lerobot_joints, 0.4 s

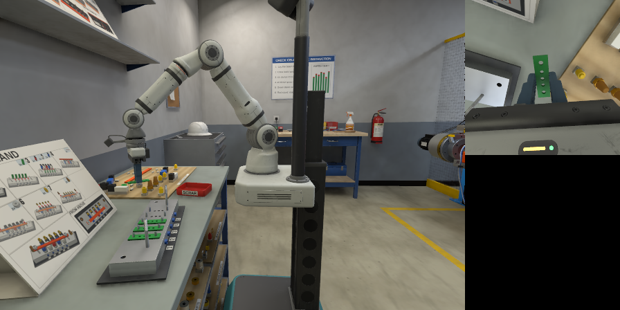R joints -29 31 104 0 45 -6, 525 253 104, 0 0 -100, 57 -82 0, 21. Torso joints 527. Base. Camera 89 1102 347, 9 -98 -18, -100 -9 -2
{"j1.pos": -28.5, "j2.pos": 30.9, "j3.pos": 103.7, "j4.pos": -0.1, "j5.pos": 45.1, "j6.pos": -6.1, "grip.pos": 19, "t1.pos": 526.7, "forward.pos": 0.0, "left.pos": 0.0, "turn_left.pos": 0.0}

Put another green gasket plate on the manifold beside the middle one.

{"j1.pos": -39.6, "j2.pos": 29.7, "j3.pos": 104.6, "j4.pos": 0.2, "j5.pos": 45.6, "j6.pos": 15.6, "grip.pos": 9, "t1.pos": 526.7, "forward.pos": -0.1, "left.pos": 0.0, "turn_left.pos": 0.0}
